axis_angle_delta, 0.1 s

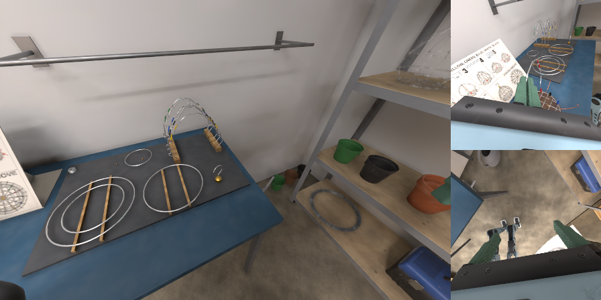R 383 -355 275, -1 0 -100, -1 -100 0, 110. L 124 734 282, 87 -35 -34, -46 -80 -37, 2. Base. Head 7 40. Camera 215 11 467, 76 10 -64, 13 -99 0

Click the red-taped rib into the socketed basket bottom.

right position: 0.0 0.0 0.0
left position: -0.1 0.2 -0.4; rotation: -0.05 0.97 -0.25 0.2; gripper: 0.0
base: 0.0 0.0 0.0
